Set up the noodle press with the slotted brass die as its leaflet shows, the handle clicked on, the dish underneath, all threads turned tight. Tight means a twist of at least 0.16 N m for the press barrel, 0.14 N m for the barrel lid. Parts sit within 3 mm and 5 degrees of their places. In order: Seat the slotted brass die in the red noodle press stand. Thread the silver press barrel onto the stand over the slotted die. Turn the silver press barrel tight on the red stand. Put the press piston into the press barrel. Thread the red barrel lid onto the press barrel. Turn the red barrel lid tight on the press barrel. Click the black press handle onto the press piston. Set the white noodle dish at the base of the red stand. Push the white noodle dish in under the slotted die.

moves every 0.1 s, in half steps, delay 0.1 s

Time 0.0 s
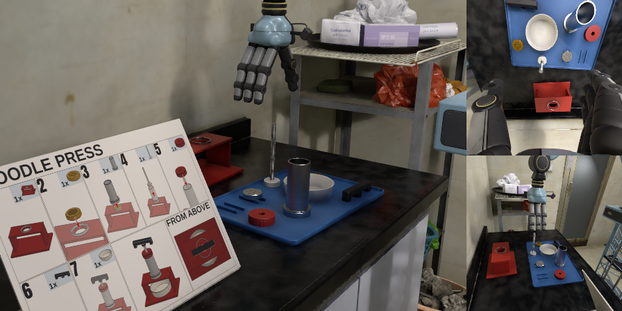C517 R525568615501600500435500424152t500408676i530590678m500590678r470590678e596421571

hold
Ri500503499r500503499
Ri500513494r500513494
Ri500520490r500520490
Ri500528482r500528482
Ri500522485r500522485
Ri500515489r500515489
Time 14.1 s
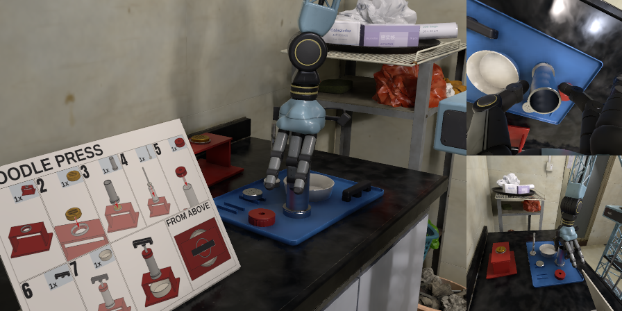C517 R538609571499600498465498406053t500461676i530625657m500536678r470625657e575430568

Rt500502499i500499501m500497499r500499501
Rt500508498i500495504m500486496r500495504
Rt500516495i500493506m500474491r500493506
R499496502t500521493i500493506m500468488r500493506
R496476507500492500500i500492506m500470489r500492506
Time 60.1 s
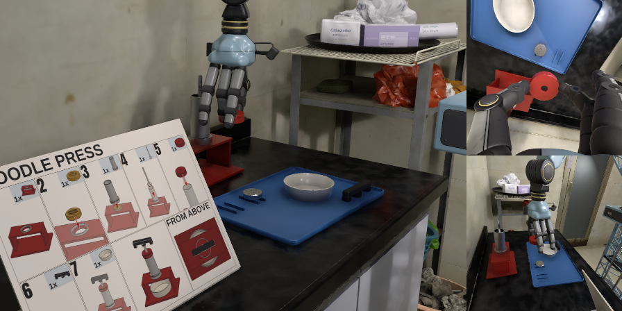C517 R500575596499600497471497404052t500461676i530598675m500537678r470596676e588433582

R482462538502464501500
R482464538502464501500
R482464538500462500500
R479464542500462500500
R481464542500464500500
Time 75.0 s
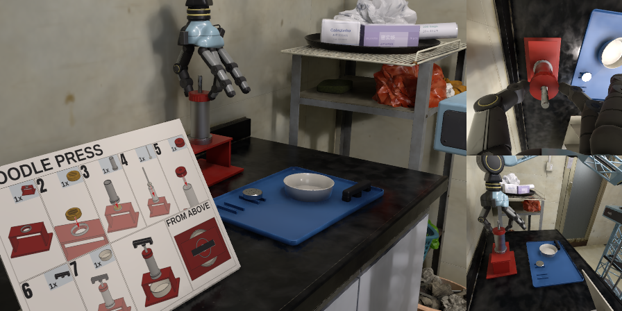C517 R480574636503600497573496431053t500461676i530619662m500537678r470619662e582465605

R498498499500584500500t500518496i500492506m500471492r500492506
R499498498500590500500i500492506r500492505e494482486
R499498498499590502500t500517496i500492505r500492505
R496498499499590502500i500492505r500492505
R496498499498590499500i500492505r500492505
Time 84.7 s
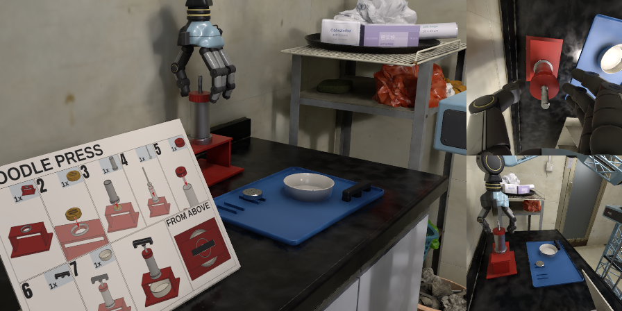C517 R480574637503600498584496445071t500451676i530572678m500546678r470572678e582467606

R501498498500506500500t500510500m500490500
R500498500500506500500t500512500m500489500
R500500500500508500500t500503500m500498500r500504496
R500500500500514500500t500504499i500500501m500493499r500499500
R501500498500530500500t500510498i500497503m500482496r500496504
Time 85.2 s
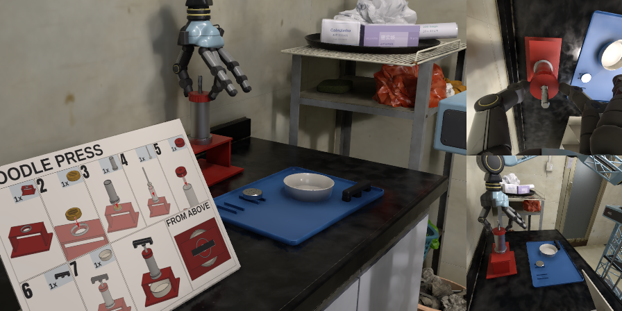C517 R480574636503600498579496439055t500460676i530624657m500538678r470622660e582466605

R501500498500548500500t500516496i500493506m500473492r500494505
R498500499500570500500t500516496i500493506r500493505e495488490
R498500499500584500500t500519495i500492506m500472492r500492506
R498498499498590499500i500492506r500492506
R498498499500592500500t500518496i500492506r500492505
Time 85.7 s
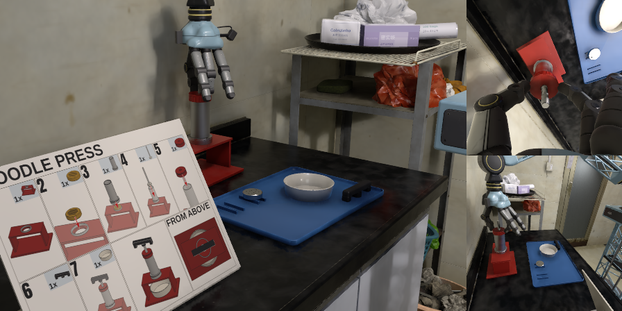C517 R480574636501600497535496406052t500461675i530616664m500536678r470613667e581463603

R496500499500592500500i500492505r500494504
R496498499499590502500i500492505r500497502
R496498499499590502500i500492505r500496502
R496500499500592500500i500492505r500497501
R494500500498592499500i500492504r500498501e484484476
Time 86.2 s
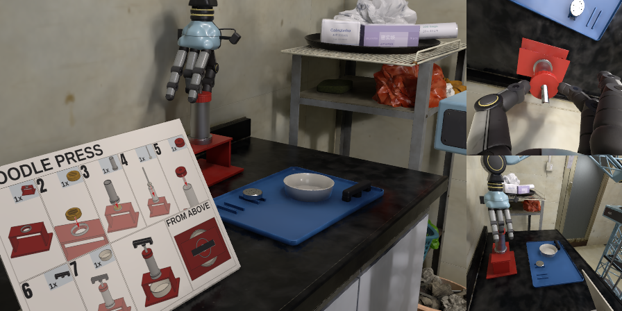C517 R480574636498600497445497416051t500461676i530603673m500536678r470603673e577455595

R494500500498590501500i500495502r500497502
R495500503499590502500i500497501m500473492r500495502
R493500502500592500500i500496501r500497502
R493500502500592500500
R495500503499590502500m500474492r500497501
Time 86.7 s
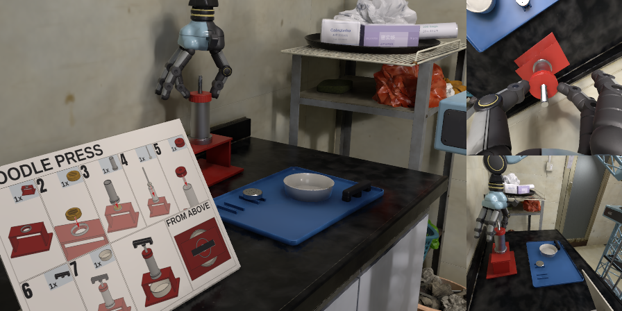C517 R480574636497600499403497477051t500460676i530596676m500535678r470600674e573452589

R495500503499590502500r500499500
R495500503499592502500
R496500505502592501500r500498500
R496500505502590501500e476494470
R496500505502590501500
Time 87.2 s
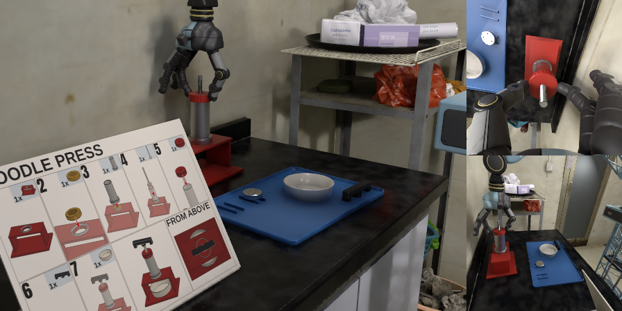C517 R480574636498600502423497564051t500459676i530594676m500534678r470596675e565448579

R496500505499592502500r500498501
R497500503501592503500
R499500504502592501500
R498500506502590501500
R498500506502590501500
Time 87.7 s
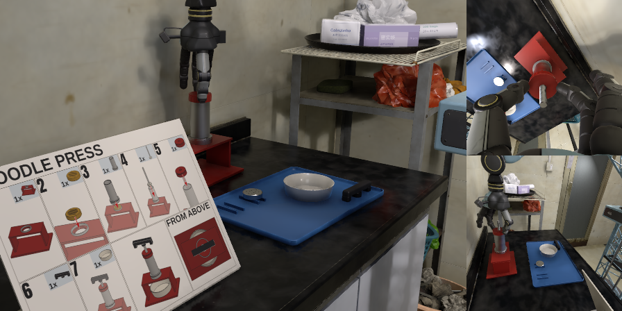C517 R480574637500600503497497600051t500459676i530594676m500534678r470594676e557448571

R499500504502592501500
R499500504500592500500
R499500504500590500500
R499500504502590501500
R499500504502592501500
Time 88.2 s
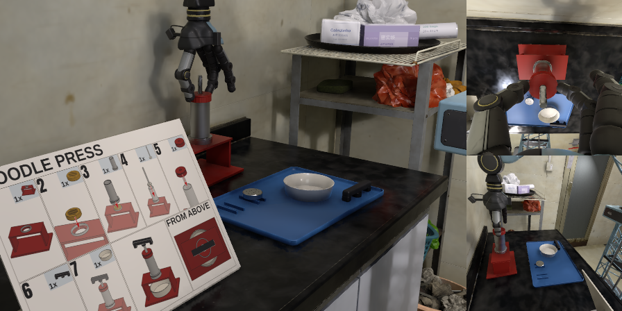C517 R480574637503600502573497569051t500459676i530594676m500534678r470594676e550450563

R499500504500592500500
R501502504500592500500
R501500502501590498500
R499500502501590498500
R499502502500590500500e483514486
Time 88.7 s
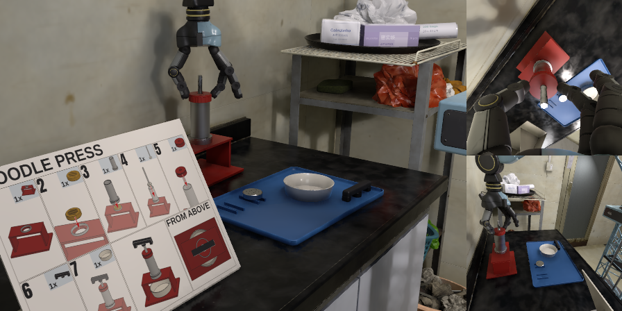C517 R480574636504600499600496491051t500460676i530594676m500535678r470594676e544454558

R501500502500578500500
R501500502500562500500
R501502502500546500500
R501500502500532500500
R501500502501518498500
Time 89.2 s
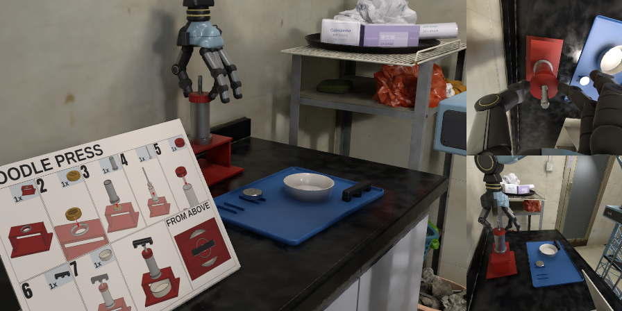C517 R480574636503600498582497442051t500461676i530594676m500536678r470594676e542456555

hold
hold
hold
Rt500509498m500486497
R501500502500502500500t500499500m500499500
R501498502m500501500
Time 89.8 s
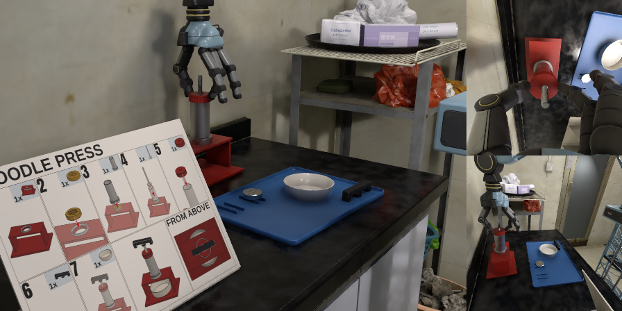C517 R480574636503600498580496440053t500461676i530594676m500537678r470594676e541456555

R502494501t500499500
R501474498t500499500
R505446497t500499500i500502499m500501500r500502499
R519420493500502500500t500495500i500506498m500504500r500506497
R536412486t500492500i500518491m500508500r500516491
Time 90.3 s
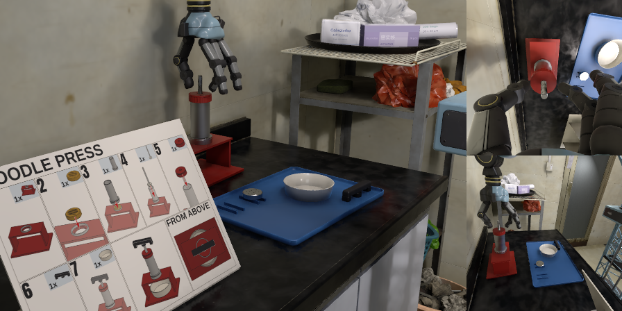C517 R482564636503600498579496439057t500459676i530596675m500539678r470596676e544450552

R562428475500502500500i500520489m500508500r500517491
R583456467498502499500i500518488r500516490
R599488463i500514490r500514490
R602512462499502498500i500510492m500501500r500512491
R600532462499504498500r500509493
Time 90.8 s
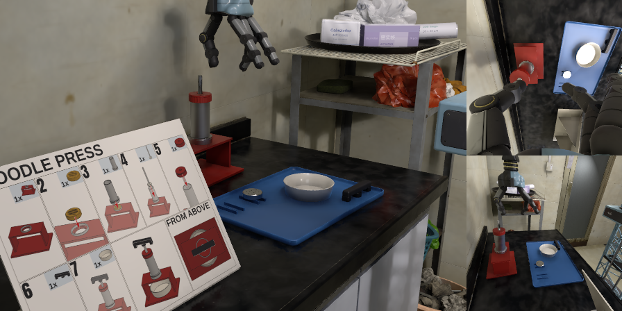C517 R501554629502600498579497438071t500452676i530620661m500546678r470617663e554435545

R597542463i500503497r500505496
R597548465501502498500i500502498
R594552466501502498500r500502498
R590556465r500502498
R587560468499504498500
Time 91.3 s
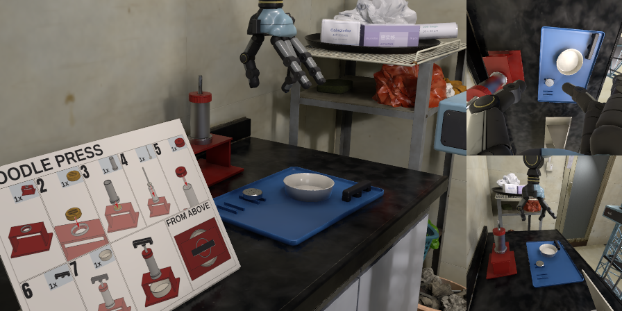C517 R528568618502600498577497436071t500452676i530624657m500546678r470623658e565424541

R585562468
R585564468
R585566468501502498500
R583568469
R581568468498504499500
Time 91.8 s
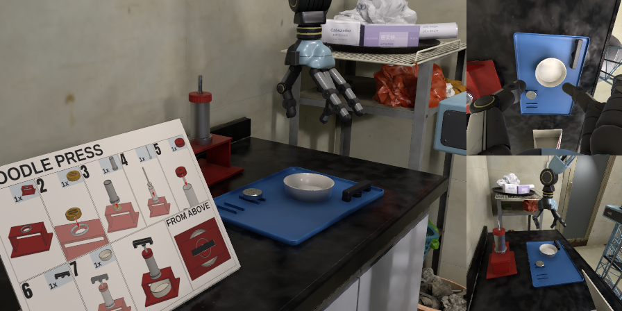C517 R551586610503600498575496435071t500452676i530624657m500546678r470623659e568424545

R580570470e515510553
R580572472e515516559
R578574472501502498500e517522566
R574574470501504498500e519526573
R566570474
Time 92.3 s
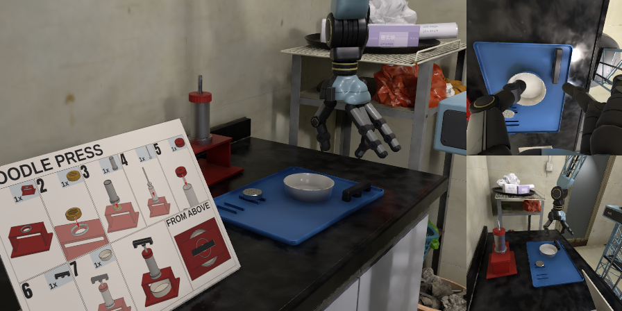C517 R571605602504600497574495433071t500452676i530624657m500546678r470623659e572428562

R550558482
R531542489
R512522495500502500500
hold
hold
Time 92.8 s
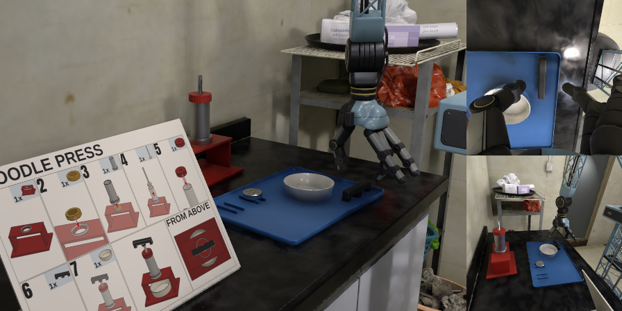C517 R579615599504600497573495432071t500452676i530624657m500546678r470623659e576433573

hold
R496522501t500504500m500497500r500502498
R491544501500498500500t500507500m500493500
R491548501t500510500m500490500
R498536501t500512500m500488500
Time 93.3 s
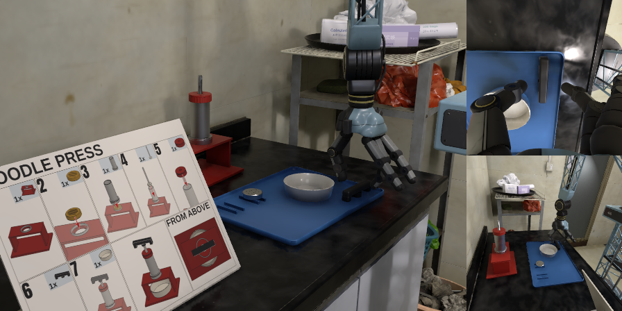C517 R577622600504600497574495432061t500457676i530624657m500541678r470622660e575439579

R501518498t500512500m500488500
R500506500t500502500m500497500
Rt500508498i500496503m500489497r500500499
Rt500502500i500501500m500498500r500503497
Rt500502500m500499500
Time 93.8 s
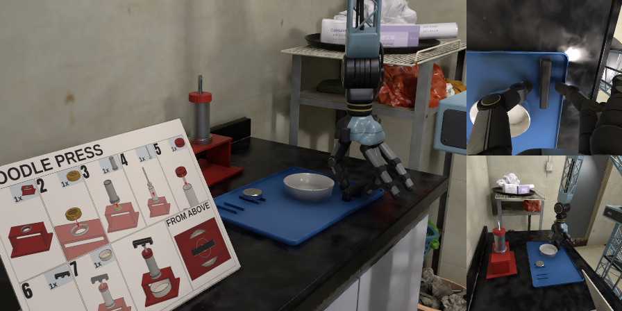C517 R577624599504600497573495432037t500468675i530622659m500528677r470619662e575441581

Rt500506499i500499501m500493499r500503497
Rt500501501i500501499m500500501r500505496
Rt500502500m500497500r500504496
Rt500499500m500502501
Rt500503500m500498500
Rt500504500m500496500
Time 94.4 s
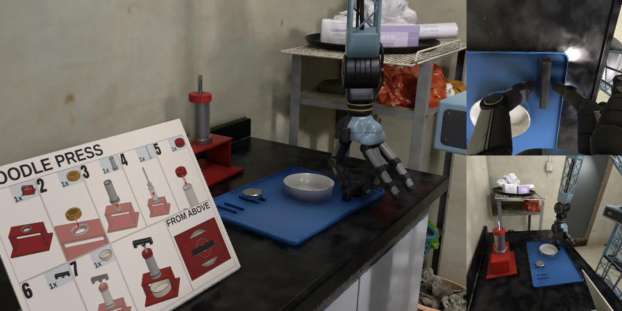C517 R577624599504600497573495432033t500470675i530625657m500526678r470620661e575441581

hold
Rt500504500m500496500
Rt500504500m500496500
Rt500504500m500496500
Rt500504500m500496500
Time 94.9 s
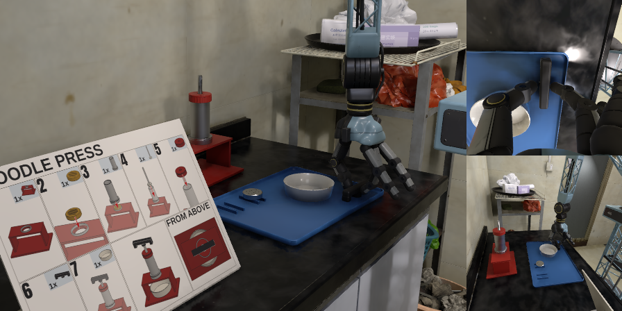C517 R577624599504600497573495432021t500476676i530625657m500520678r470619662e575441581

Rt500504500m500496500
Rt500504500m500496500
Rt500504499i500499501m500494498
Rt500516493i500495504m500475488r500502498
Rt500527486i500493506m500459476r500498501
Rt500531484i500492506m500455472r500495504
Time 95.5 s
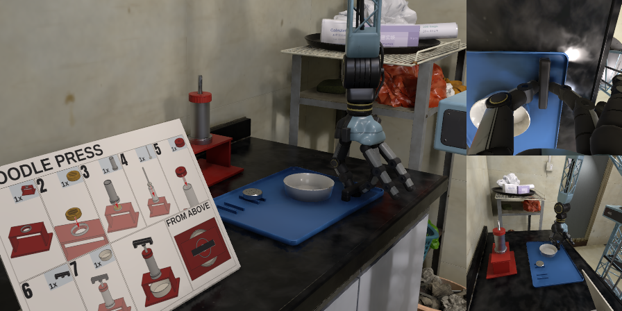C517 R577624599504600497573495432013t500480675i530621660m500517677r470617663e575441581

R500486500500494500500i500492506m500455472r500494504
R498468501500484500500i500492506r500496503
R489456503500474500500i500492505r500497502
R479454506500468500500i500492505
R474458509498464499500i500492505
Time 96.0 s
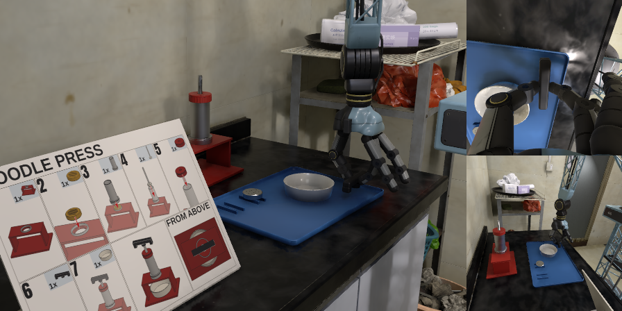C517 R575616600504600498584496446013t500480674i530609668m500516677r470607671e574435574

R472460510499462498500i500492505
R467462511501462498500i500492504r500502498
R465464512500462500500i500492504
R467466513500462500500i500493504
R467466513500462500500
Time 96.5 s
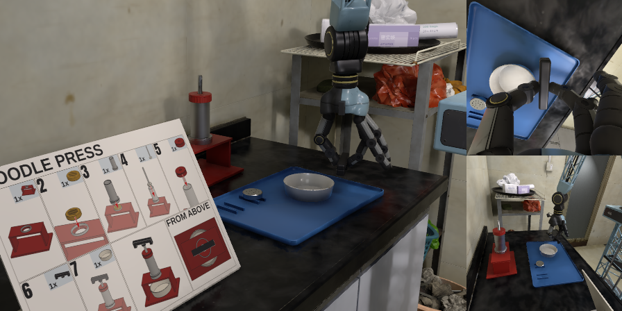C517 R567606603505600499597495478013t500480674i530598674m500516677r470602674e572429563

R463468512500462500500
R463468512500464500500
R462468514500464500500e507486483
R462470514500462500500e510488488
R462472514500462500500e507490490
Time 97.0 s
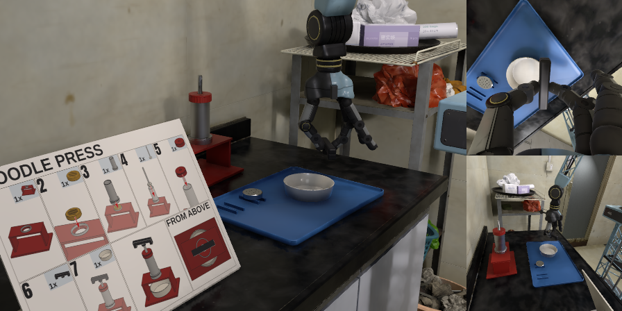C517 R557598606505600500599495513013t500480674i530595676m500516677r470602674e573426558

R462470515500462500500e507490490
R462470514500462500500e509490492
R462470514500464500500e508492494
R462472514500464500500e507492496
R460472513502462501500e509494497
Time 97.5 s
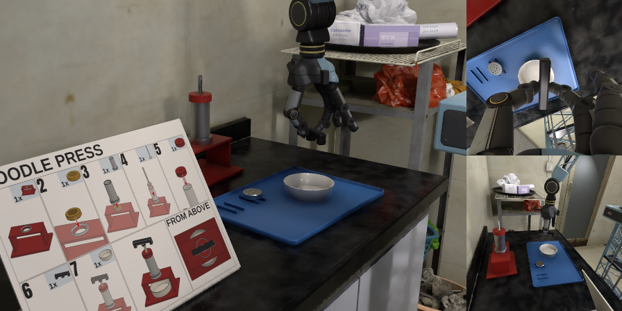C517 R547590610505600502589494546013t500480674i530595676m500516677r470602674e575423556

R462472514502462501500e509494499
R462472514500462500500e510496501
R460472513500464500500e509496505
R460474515500464500500
R460472515500462500500
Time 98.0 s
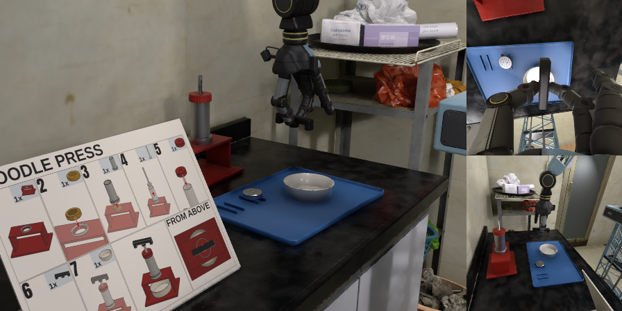C517 R537583614504600505568494573013t500480674i530595676m500516677r470602674e577422556

R462474514500462500500
R460474513500462500500
R460474513500462500500
R460474515500464500500
R460474515502464501500
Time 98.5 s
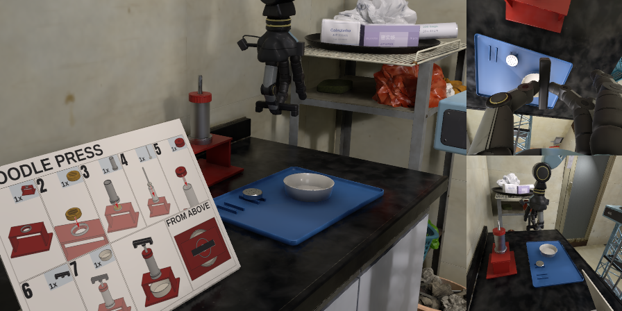C517 R526576618503600506538494592013t500480674i530595676m500516677r470602674e579422558

R462474514502462501500
R460474513500462500500
R460474515500462500500
R460476515500462500500
R460474515499462502500
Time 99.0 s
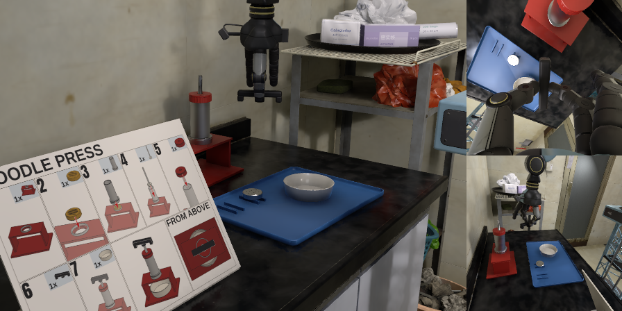C517 R517570621501600507507493600013t500480674i530595676m500516677r470602674e580422560

R460474515499464502500
R462476515500464500500
R460476515502462501500
R460476515502462501500
R460474515500462500500
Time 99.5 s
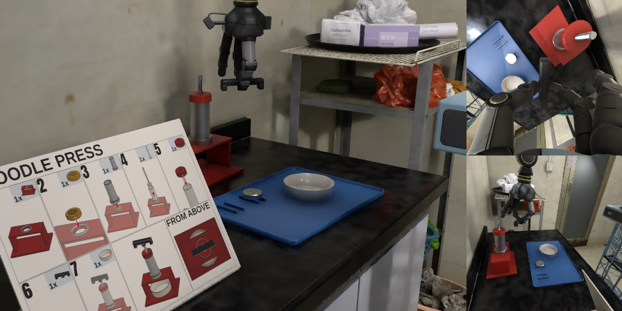C517 R506563625498600507473493596013t500480674i530595676m500516677r470602674e580424564

R460476515500464500500
R460476515501464502500
R460476515499462502500
R460476515500462500500
R459476517500462500500
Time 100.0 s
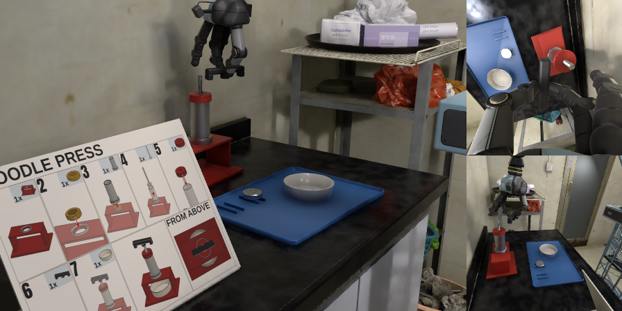C517 R495557629496600505441493581013t500480674i530595676m500516677r470602674e580428569

R460476515502464501500
R462478514502466501500
R465480510500470500500
R478488510500480500500
R492494506
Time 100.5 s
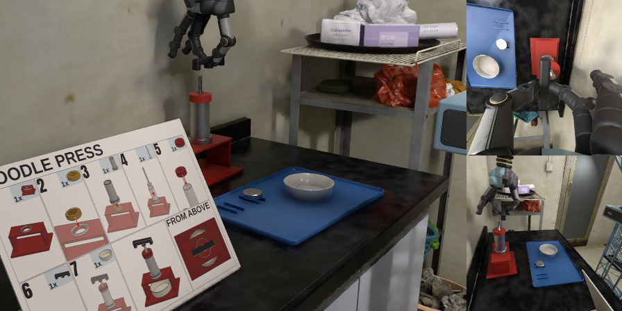C517 R485551633495600504419493558013t500480674i530595676m500516677r470602674e578433575

R500498500499498502500
hold
hold
R486508510
R474518517500502500500
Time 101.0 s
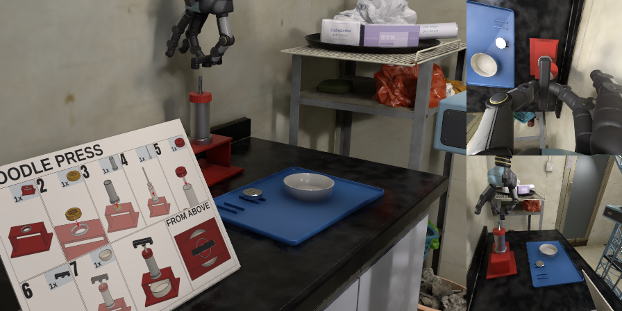C517 R484551634494600504418492557013t500480674i530595676m500516677r470602674e577434576

R476528516e480530519
R487528509e490522514
R498522501502500501500e493512508
R500518500
R500510500
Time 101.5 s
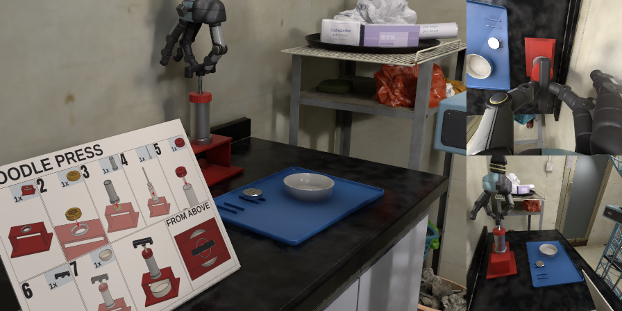C517 R480558636494600504419493558013t500480674i530595676m500516677r470602674e574440579

hold
R500500500
hold
hold
hold
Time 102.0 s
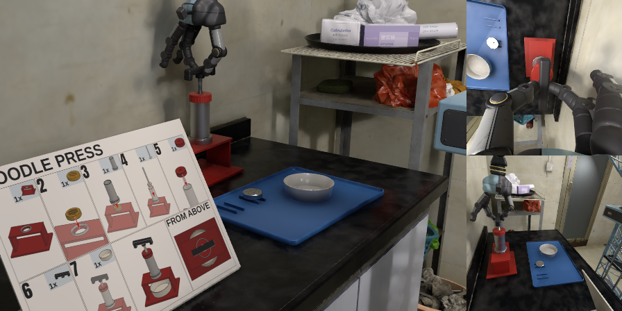C517 R480559636494600504419492558013t500480674i530595676m500516677r470602674e574440579

R501510498
R500522500
R500530500
R502534501
R502544501
R502552501
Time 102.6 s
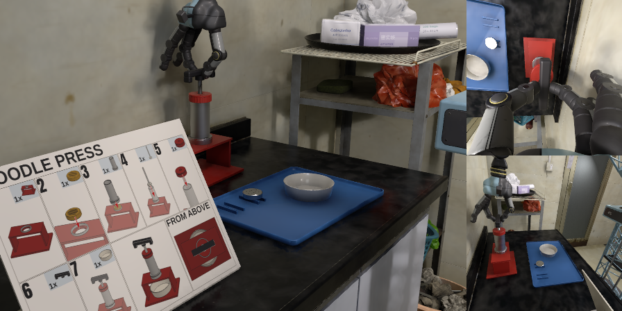C517 R480561636493600505419491558012t500482673i530595676m500517676r470602674e573441579

hold
R500546500
R500530500
R500510500
R499486502
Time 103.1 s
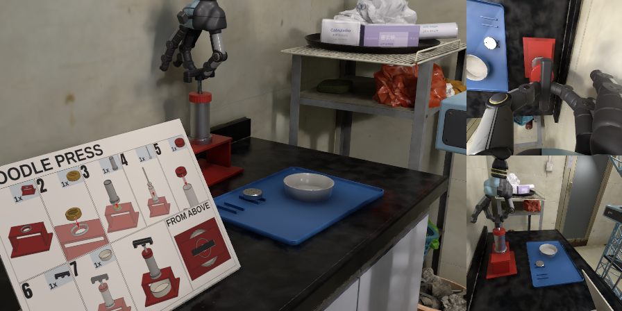C517 R480561636493600505419491558012t500483672i530595676m500518676r470602674e573440579

R500464500
R500450500
R502454499
R502476501
R499492502
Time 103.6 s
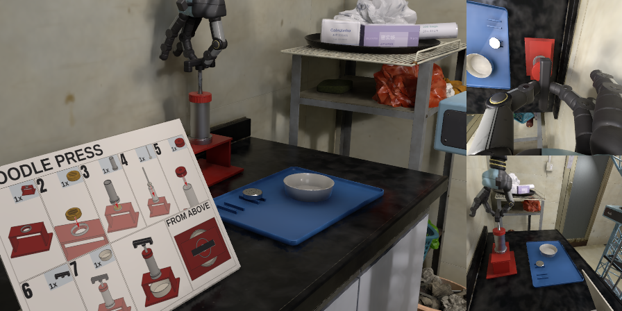C517 R481553636494600505419492558012t500482673i530595676m500518677r470602674e575438577

hold
hold
hold
R500522500
R500542500
